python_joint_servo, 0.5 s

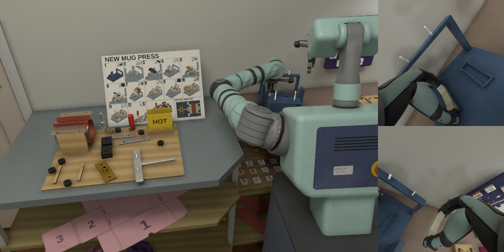R joints 130 54 -91 91 -134 105 -123, 634 -121 181, 0 0 -100, 90 -43 0, 54, tips 13 3 105, 18 70 105, 3 71 105. L joints 96 37 -64 81 78 -86 81, 673 23 28, 0 0 -100, -98 20 0, 67, tips 13 1 105, 18 -79 105, 4 -80 106. Torso joints 111. Base. Camera -581 439 688, 84 -1 -54, -4 -100 -3
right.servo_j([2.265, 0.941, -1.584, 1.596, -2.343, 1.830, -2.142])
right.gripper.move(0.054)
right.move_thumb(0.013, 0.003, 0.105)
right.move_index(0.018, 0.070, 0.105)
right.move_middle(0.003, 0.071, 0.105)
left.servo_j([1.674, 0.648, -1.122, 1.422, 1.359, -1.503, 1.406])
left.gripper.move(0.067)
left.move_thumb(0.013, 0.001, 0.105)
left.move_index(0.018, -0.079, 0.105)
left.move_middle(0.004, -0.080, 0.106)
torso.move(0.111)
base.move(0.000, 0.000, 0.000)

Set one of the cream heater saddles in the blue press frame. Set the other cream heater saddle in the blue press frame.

right.servo_j([2.264, 0.938, -1.585, 1.594, -2.343, 1.830, -2.141])
right.gripper.move(0.039)
right.move_thumb(0.012, 0.017, 0.105)
right.move_index(0.018, 0.061, 0.105)
right.move_middle(0.004, 0.067, 0.105)
left.servo_j([1.785, 0.792, -1.068, 1.616, 1.580, -1.698, 1.522])
left.gripper.move(0.068)
left.move_index(0.017, -0.080, 0.105)
